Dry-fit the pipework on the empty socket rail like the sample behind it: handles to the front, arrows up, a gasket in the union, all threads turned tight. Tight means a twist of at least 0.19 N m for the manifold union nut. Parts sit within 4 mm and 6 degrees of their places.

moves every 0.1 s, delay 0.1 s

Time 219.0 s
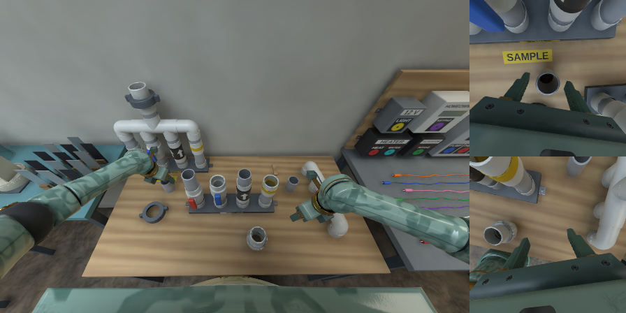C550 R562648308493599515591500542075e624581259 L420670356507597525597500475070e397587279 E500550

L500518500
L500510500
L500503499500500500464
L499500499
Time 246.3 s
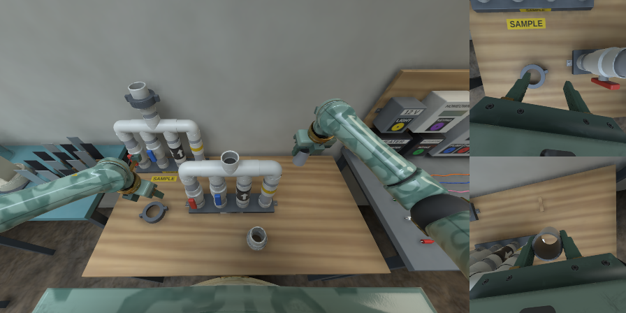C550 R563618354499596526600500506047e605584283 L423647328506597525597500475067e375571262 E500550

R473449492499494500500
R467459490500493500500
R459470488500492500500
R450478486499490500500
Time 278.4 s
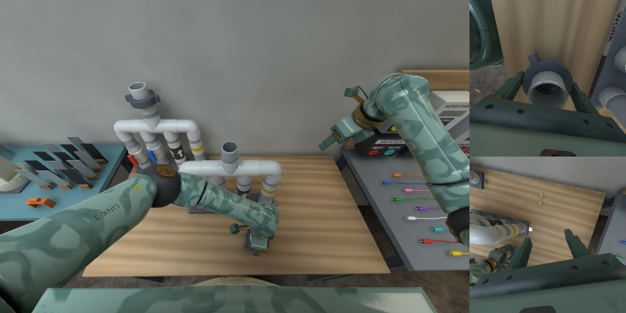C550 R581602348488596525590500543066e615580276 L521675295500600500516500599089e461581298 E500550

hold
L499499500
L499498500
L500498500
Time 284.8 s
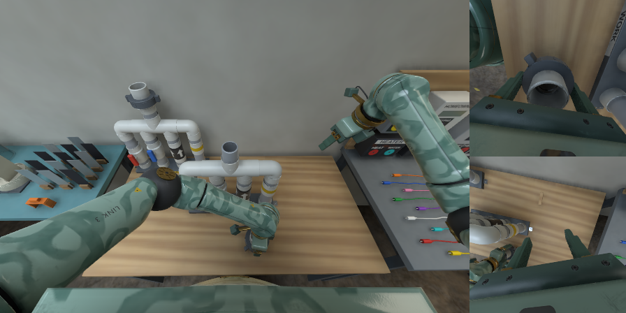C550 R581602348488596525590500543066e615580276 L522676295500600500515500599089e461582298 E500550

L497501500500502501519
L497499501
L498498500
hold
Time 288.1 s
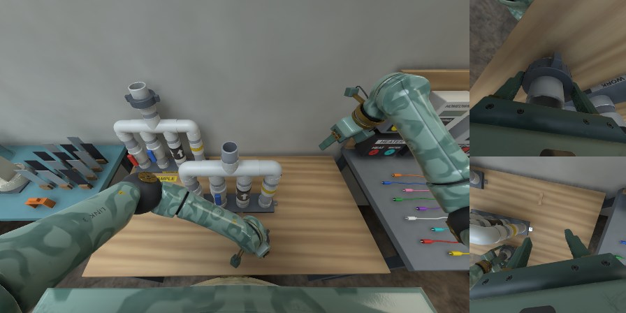C550 R581602348488596525590500543066e615580276 L521676295520597515439500580089e449586297 E500550

L500497500
L499485500
L499470501
L496454504500502500500
L494441507500503500500
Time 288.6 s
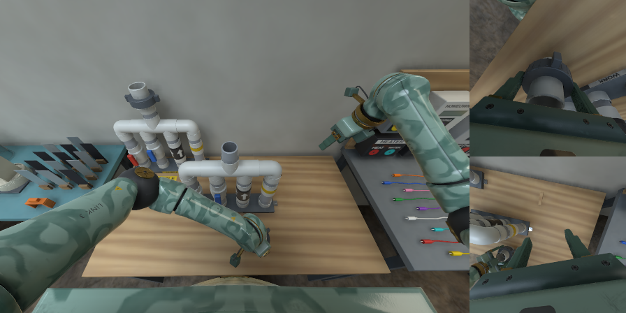C550 R581602348488596525590500543066e615580276 L521670295520597515439500580089e448583299 E500550

L493436508500503500500
L493435508500504500500
L493436508500504500500
L493436508500504501500
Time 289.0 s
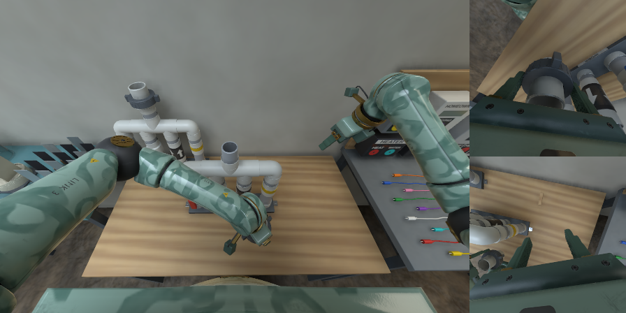C550 R581602348488596525590500543066e615580276 L519645298521597514443501582089e442567308 E500550

L493436508500504501500
L494436508500504500500
L494436508500503500500
L493436508500503500500e485456499
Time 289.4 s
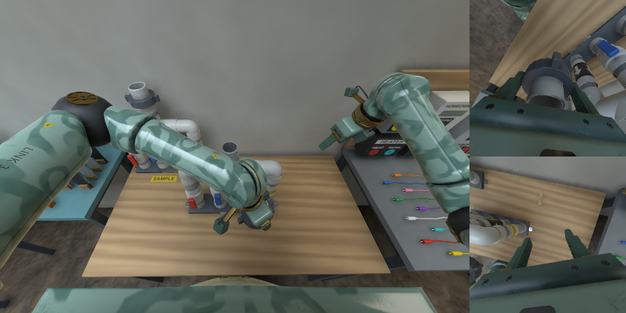C550 R581602348488596525590500543066e615580276 L516618301522597513448500585089e437546312 E500550

L492438509500504500500
L490441513501506501500
L486446518501508501500
L482449524500511500500
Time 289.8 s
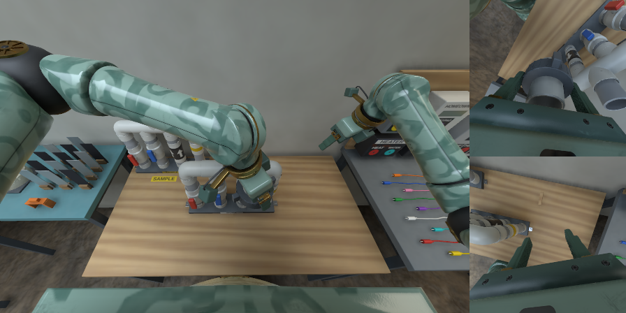C550 R581602348488596525590500543066e615580276 L513593305523597512453500588089e430529311 E500550

L476456530500513500500
L472464535500515500500
L469470539500517500500
L468474541500518500500
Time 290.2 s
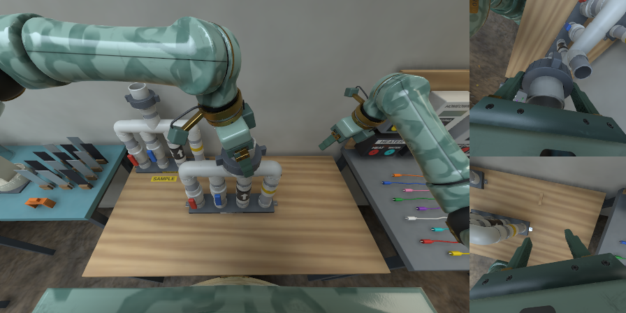C550 R581602348488596525590500543066e615580276 L503574317524597507471500596089e418523307 E500550

L470481538500517500500
L475489531500514500500e490512498
L482501522501509500500e496521502
L489511513501505500500e498526503
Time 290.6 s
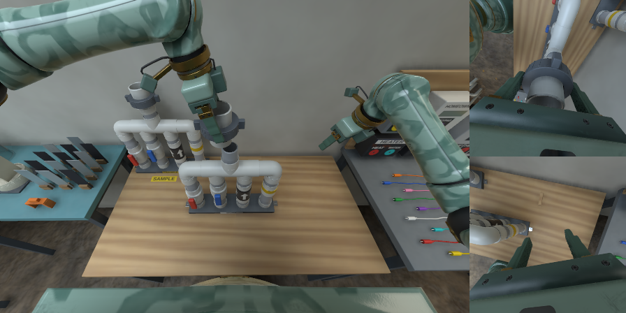C550 R581602348488596525590500543066e615580276 L491567332526597501495501600089e411527305 E500550

L496510505e500516502
L499504501500501500500
hold
L500499499
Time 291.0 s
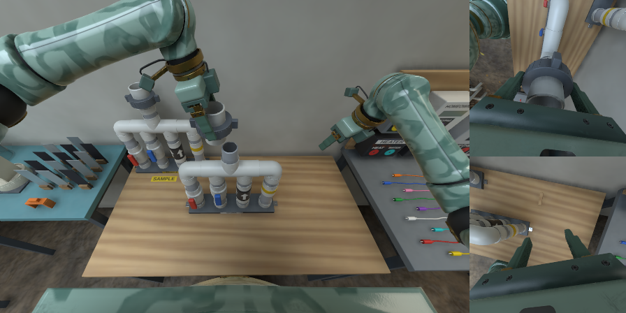C550 R581603348488596525590500543066e615580275 L488570336526597500500500600089e411534306 E500550

hold
hold
hold
L508505499e508508504
L516511499e515517507
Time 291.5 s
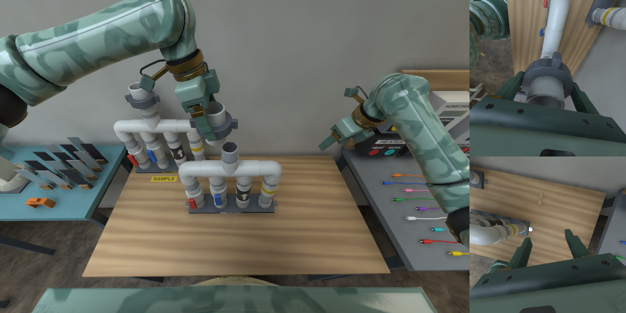C550 R581603348488596525590500543066e615580276 L488570336526597500500500600089e411534306 E500550

L521515499
L520516498
L513516498
L505515498
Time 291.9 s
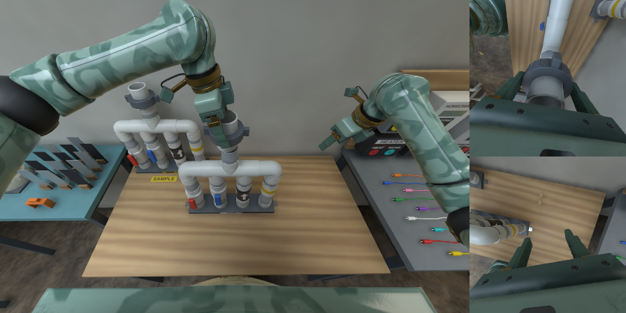C550 R581603348488596525590500543066e615580276 L496577335525597500500500600089e417540309 E500550

L501514499
L500514500
L500514499
L500512499
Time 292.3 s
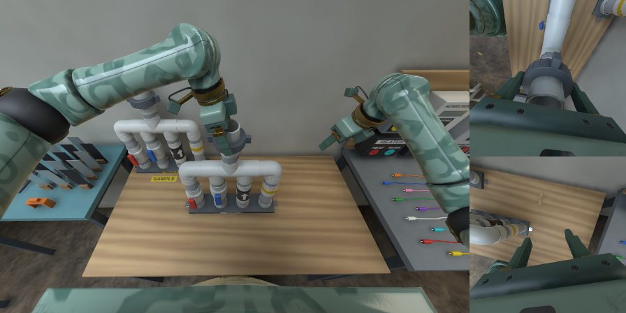C550 R581603348488596525590500543066e615580276 L497584336525597500500500600089e418545309 E500550

L499507499
hold
hold
hold
L500502500500500500518
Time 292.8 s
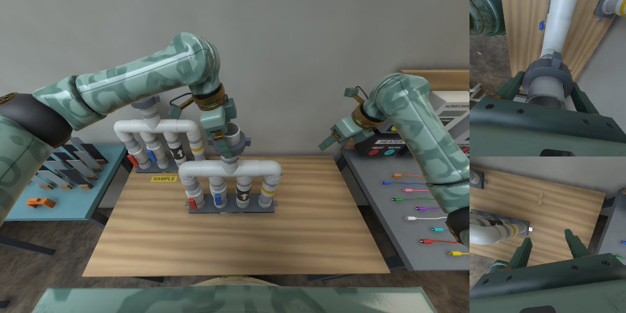C550 R581603348488596525590500543066e615580276 L497586335526597500500501600089e418547309 E500550

L500501500
hold
L499495499
L499483499
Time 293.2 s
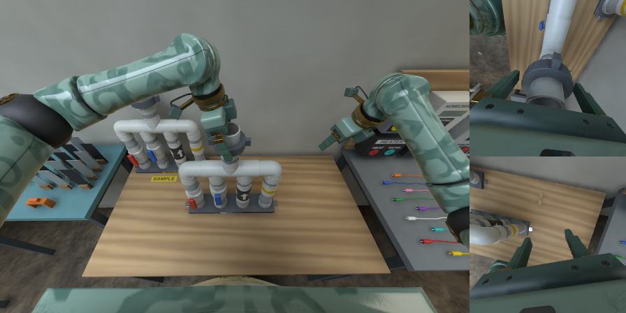C550 R581603348488596525590500543066e615580276 L497586335526597499500501600107e418547308 E500550

L499470499
L499458498500498501500
L497453496500494501500
L491460487500482502500
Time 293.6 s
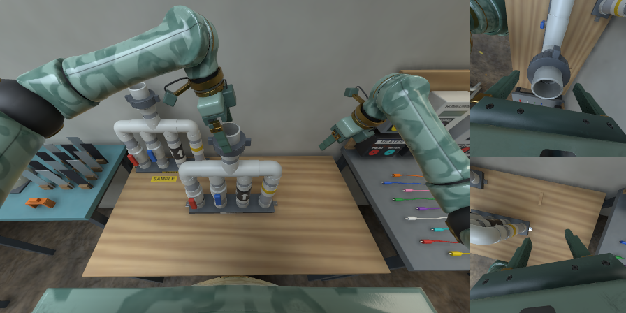C550 R581603348488596525590500543066e615580276 L497575335525597500499500600107e418539309 E500550

L484472478500470503500
L479487472499462503500
L477500470498458503500
L476511470497457503500
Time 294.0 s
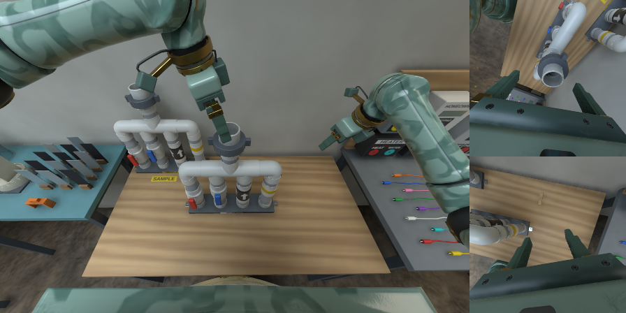C550 R581603348488596525590500543066e615580276 L491563328521597509461500592107e412525305 E500550

L476517470497456503500e484475484
L476519472497457503500
L475519473496457502500
L476519475496456501500
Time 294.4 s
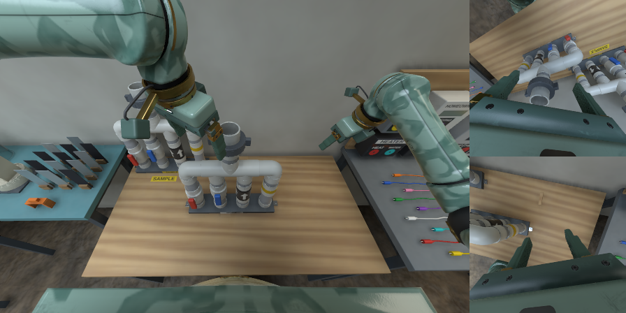C550 R581602348488596525590500543066e615580276 L481568315509598515414500552107e405514298 E500550

L476519477496456501500
L477518480495457501500
L477518483495457500500
L478518486496457499500
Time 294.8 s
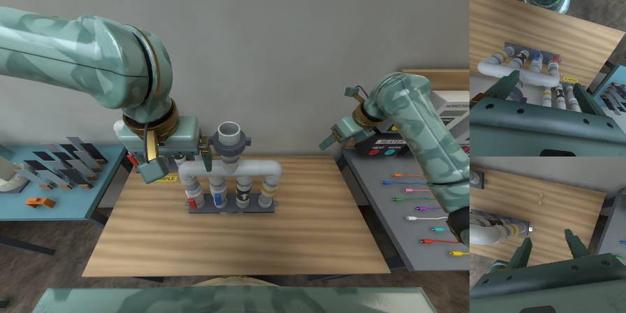C550 R581602348488596525590500543066e615580276 L471576306499599512400500491107e401509294 E500550

L478518489497457499500
L478518493497456498500
L479518496497456498500
L479518500497457497500
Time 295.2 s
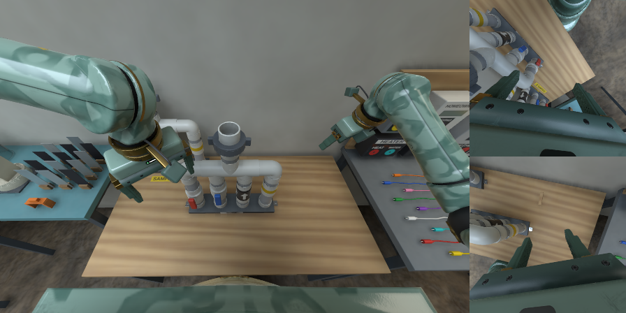C550 R581602348488596525590500543066e615580276 L462584301496600505425501433107e396508290 E500550

L479518504498458497500
L479518507499457497500
L480518511500457497500
L480517515500457497500e482519490
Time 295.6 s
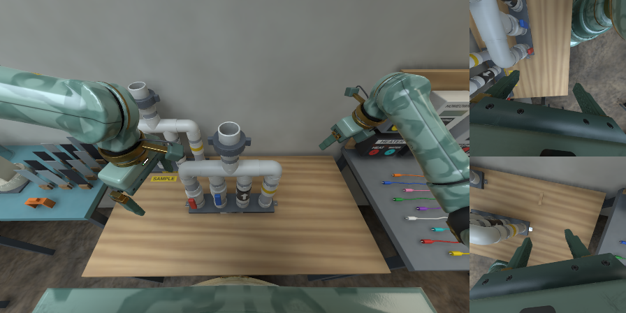C550 R581602348488596525590500543066e615580276 L453592302499600500480500402107e389512285 E500550

L480517518501457496500e480527489
L479518522501456496500e484524490
L480518525502457497500e487521492
L480518529503457498500e491519495
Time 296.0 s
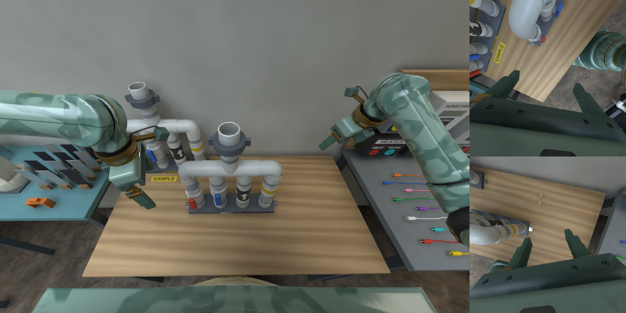C550 R581602348488596525590500543066e615580276 L445600310504600502542500409107e381521280 E500550

L479518531503457498500
L478518533503457497500
L478517535504457498500e499514503
L478518537504457499500e502514508
